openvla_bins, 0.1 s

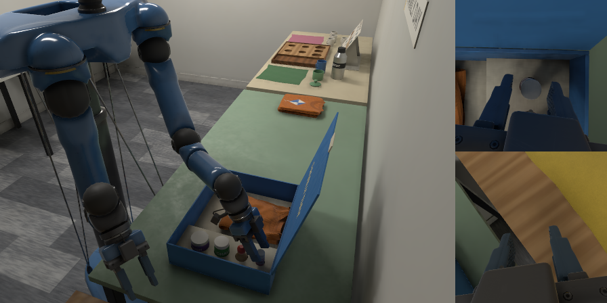R -196 311 784, 41 91 4, -76 36 -54, 46. L 93 289 996, 41 86 29, -49 48 -73, 46. Base. Camera 881, -1 -83 -55

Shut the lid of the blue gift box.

128 128 128 128 128 128 124 127 120 124 130 129 129 125 128 128 128
